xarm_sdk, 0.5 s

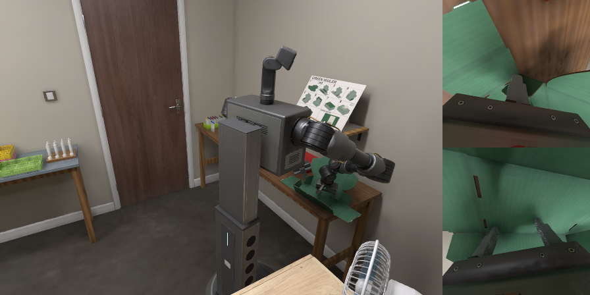R 476 -134 18, 39 12 -91, -29 96 0, 76. L 507 31 40, 33 -28 -90, 67 -61 43, 0. Base. Camera -824 -777 928, 56 72 -41, 78 -62 -1
right.set_servo_cartesian([475.5, -134.3, 17.7, -179.9, 23.8, -163.2])
right.set_gripper_position(589)
left.set_servo_cartesian([507.4, 30.6, 40.2, 154.5, -0.6, 48.0])
left.set_gripper_position(0)
base.move(0.0, 0.0, 0.0)

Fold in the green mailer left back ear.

right.set_servo_cartesian([474.5, -135.1, 10.9, -179.9, 23.3, -163.0])
right.set_gripper_position(590)
left.set_servo_cartesian([512.0, -31.6, 22.1, 159.8, -4.6, 49.0])
left.set_gripper_position(3)
